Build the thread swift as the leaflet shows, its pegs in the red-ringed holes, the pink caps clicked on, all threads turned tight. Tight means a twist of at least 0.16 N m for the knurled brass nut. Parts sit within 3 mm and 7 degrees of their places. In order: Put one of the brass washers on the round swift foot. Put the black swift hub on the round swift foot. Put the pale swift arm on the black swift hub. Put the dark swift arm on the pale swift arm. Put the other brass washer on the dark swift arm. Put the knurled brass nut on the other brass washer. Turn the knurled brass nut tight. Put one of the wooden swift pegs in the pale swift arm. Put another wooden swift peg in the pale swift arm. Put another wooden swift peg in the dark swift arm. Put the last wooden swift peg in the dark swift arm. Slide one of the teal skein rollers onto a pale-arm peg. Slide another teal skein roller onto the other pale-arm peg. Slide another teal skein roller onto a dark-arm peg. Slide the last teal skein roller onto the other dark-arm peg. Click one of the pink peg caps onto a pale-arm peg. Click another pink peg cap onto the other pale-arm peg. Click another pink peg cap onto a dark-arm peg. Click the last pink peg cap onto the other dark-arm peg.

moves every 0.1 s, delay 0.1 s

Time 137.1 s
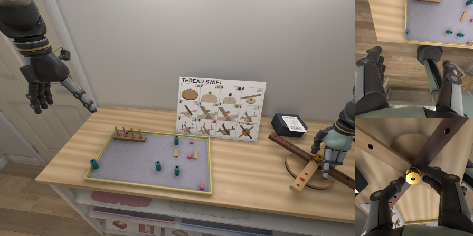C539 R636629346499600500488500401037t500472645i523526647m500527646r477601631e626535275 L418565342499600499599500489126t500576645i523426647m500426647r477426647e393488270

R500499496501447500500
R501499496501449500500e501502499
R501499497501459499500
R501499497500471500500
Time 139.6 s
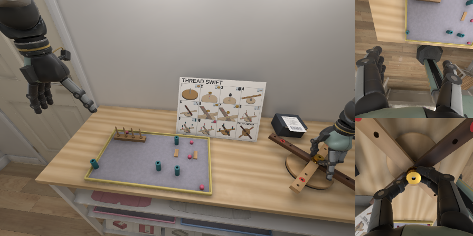C539 R636629346499600500492500400021t500480645i523515646m500519647r477587640e627540275 L418566342499600499599501489126t500576645i523426647m500426647r477426647e393488270

R501499500500555500500r500496502e496497505
R501499500499554500500
R502499499499554500500r500496502e496502506
R502499498499554500500e497500504
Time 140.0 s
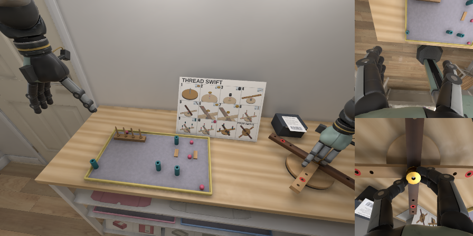C539 R637629348499600500421500439021t500480645i523515646m500519646r477583643e626541276 L418565342499600499599501489126t500576645i523426647m500426647r477426647e393488270

R502499498499554500500
R502499497499554500500e498501502
R501499496500554500500
R501499496499554500500e498499502
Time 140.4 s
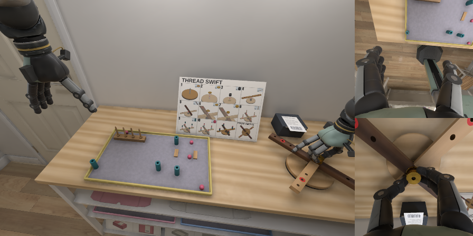C539 R638629348499600500401499517021t500480645i523515646m500519646r477579645e626541276 L418565342499600499599501489126t500576645i523426647m500426647r477426647e393488270

R501499495499554501500e498498502
R500498495499554500500e499498500
R499499495499555500500e500502500
R498499495500554500500e501501499
